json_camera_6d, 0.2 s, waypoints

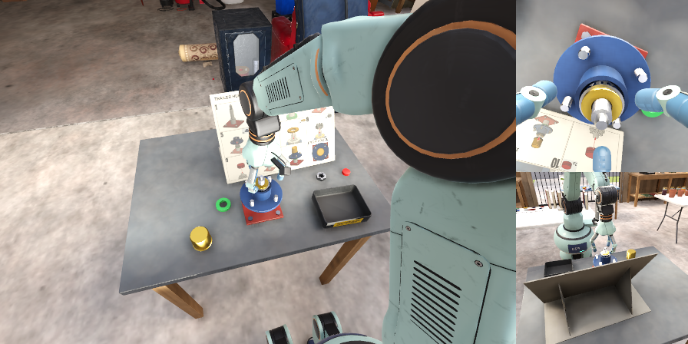R 9 15 638, 0 64 77, -100 7 -6, 73, tips 0 -52 147, 35 20 143, -35 20 143. Base. Camera 650, 0 -64 -77
{"arm": {"position": [0.009, 0.015, 0.638], "rotation": [0.089, 0.769, -0.633, -0.996, 0.069, -0.056], "gripper": 0.073, "thumb": [0.000, -0.052, 0.147], "index": [0.035, 0.020, 0.143], "middle": [-0.035, 0.020, 0.143]}, "base": [0.000, 0.000, 0.000]}

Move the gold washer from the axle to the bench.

{"arm": {"position": [0.009, 0.021, 0.644], "rotation": [0.089, 0.769, -0.633, -0.996, 0.069, -0.056], "gripper": 0.059, "thumb": [0.000, -0.042, 0.145], "index": [0.031, 0.018, 0.137], "middle": [-0.031, 0.018, 0.137]}, "base": [0.000, 0.000, 0.000]}
